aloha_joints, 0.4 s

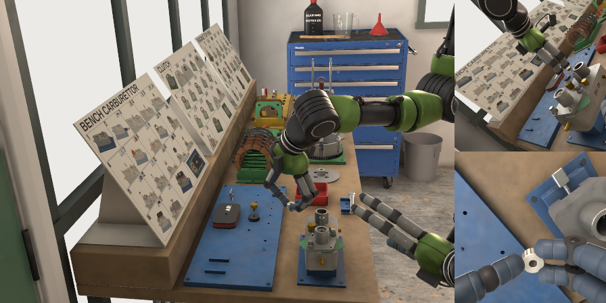R joints -24 5 95 -35 -84 -115, 504 -94 83, -2 2 -100, -74 67 3, 8, tips 0 -13 129, 12 12 131, -12 12 131. L joints 31 -19 101 59 -108 -63, 380 136 163, 56 -83 6, -51 -40 -76, 126, tips 0 75 145, 12 -74 147, -12 -74 147. Torso joints 776. Base. Camera 622 869 608, 1 -93 -37, -100 1 -6
[0.547, -0.334, 1.764, 1.024, -1.886, -1.106, 1.00, 0.000, 0.075, 0.145, 0.012, -0.074, 0.147, -0.012, -0.074, 0.147, -0.423, 0.083, 1.664, -0.608, -1.467, -2.004, 0.07, 0.000, -0.013, 0.129, 0.012, 0.012, 0.131, -0.012, 0.012, 0.131, 0.776, 0.000, 0.000, 0.000]

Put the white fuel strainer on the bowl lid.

[0.547, -0.334, 1.764, 1.024, -1.886, -1.106, 1.00, 0.000, 0.075, 0.145, 0.012, -0.074, 0.147, -0.012, -0.074, 0.147, -0.658, 0.139, 1.672, -0.629, -1.644, -1.878, 0.04, 0.000, -0.012, 0.128, 0.012, 0.010, 0.130, -0.012, 0.011, 0.130, 0.776, 0.000, 0.000, 0.000]
